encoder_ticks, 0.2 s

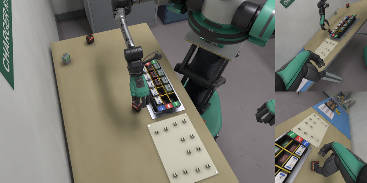R joints 97 42 -91 95 89 -59 -2, 543 -86 905, -9 -12 -99, 58 80 -15, 40, tips 15 19 124, 24 74 126, 6 75 125, -10 40 66, -22 40 59. L joints 59 107 -48 115 130 -60 -48, 402 372 1005, 3 -3 -100, -62 78 -5, 13, tips 15 -33 124, 24 -61 126, 6 -61 125, -10 -41 66, -22 -39 60. Torso joints 222. Base. Camera 1029 246 1751, -48 -35 -80, -60 80 0
3147,2530,1011,3125,3064,1373,2027,40,15,19,124,24,74,126,6,75,125,-10,40,66,-22,40,59,2723,3269,1501,3354,3524,1369,1501,13,15,-33,124,24,-61,126,6,-61,125,-10,-41,66,-22,-39,60,222,0,0,2048

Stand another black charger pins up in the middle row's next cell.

3139,2512,1022,3071,3131,1351,1863,40,15,19,125,24,74,126,6,75,125,-10,40,66,-22,40,60,2723,3269,1502,3354,3524,1368,1502,14,15,-33,124,24,-61,126,6,-61,125,-10,-41,65,-21,-39,60,221,0,0,2048
